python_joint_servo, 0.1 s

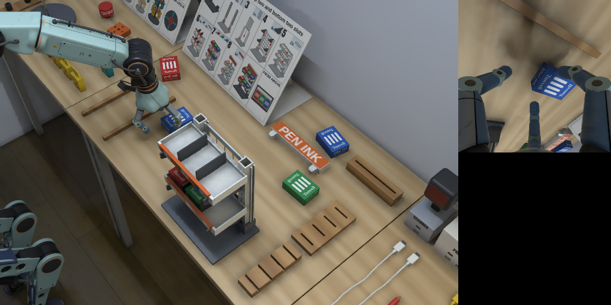R joints 28 33 75 10 56 -28, 537 -273 906, 14 -1 -99, 99 -7 14, 79, tips 0 -48 147, 41 24 146, -41 23 147. Torso joints 187. Base. Camera 44 -1198 2062, 39 48 -79, 77 -64 -1
arm.servo_j([0.490, 0.578, 1.311, 0.173, 0.970, -0.495])
arm.gripper.move(0.079)
arm.move_thumb(0.000, -0.048, 0.147)
arm.move_index(0.041, 0.024, 0.146)
arm.move_middle(-0.041, 0.023, 0.147)
torso.move(0.187)
base.move(0.000, 0.000, 0.000)

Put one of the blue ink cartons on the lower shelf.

arm.servo_j([0.490, 0.600, 1.332, 0.187, 0.926, -0.516])
arm.move_index(0.041, 0.024, 0.147)
arm.move_middle(-0.042, 0.024, 0.147)
